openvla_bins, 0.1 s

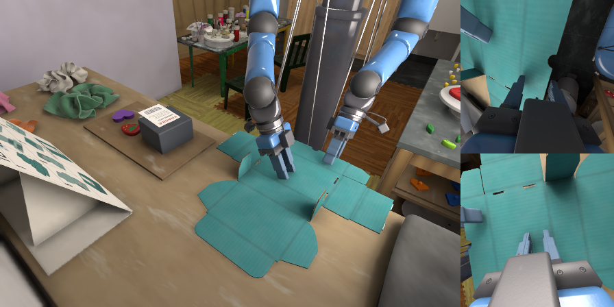R 149 47 706, 36 87 33, -63 49 -60, 26. L 295 16 771, -32 91 25, 54 -4 84, 50. Base. Camera 1286, 1 -77 -64

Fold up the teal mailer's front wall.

128 129 129 128 128 128 71 127 127 126 128 128 128 136 128 128 128
